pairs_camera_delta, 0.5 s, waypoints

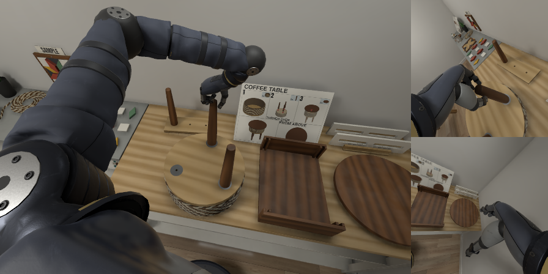R 478 74 182, 0 62 78, 60 -63 49, 96, tips 15 -12 123, 21 106 124, 4 106 125, -13 107 122, -28 104 102. L 27 -118 689, 0 62 79, 92 30 -24, 19, tips 15 -23 124, 15 -71 125, 7 -43 74, -10 -40 66, -21 -39 59. Base. Head 37 52. Camera 1639, 0 -62 -78

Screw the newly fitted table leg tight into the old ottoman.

R: position x=+0 y=+0 z=+0 thumb thumb_x=+0 thumb_y=+0 thumb_z=+0 | L: position x=+1 y=+0 z=+1 rotation rx=-0.5 ry=+4.5 rz=+5.8 grip=-19 thumb thumb_x=+1 thumb_y=-18 thumb_z=-4 index index_x=+2 index_y=+19 index_z=-5 middle middle_x=+0 middle_y=+0 middle_z=-2 ring ring_x=+0 ring_y=-1 ring_z=-1 little little_x=+0 little_y=+0 little_z=-1 | base forward=+0 left=+0 turn_left=+0.0 | head pan=-0.1 tilt=+0.0
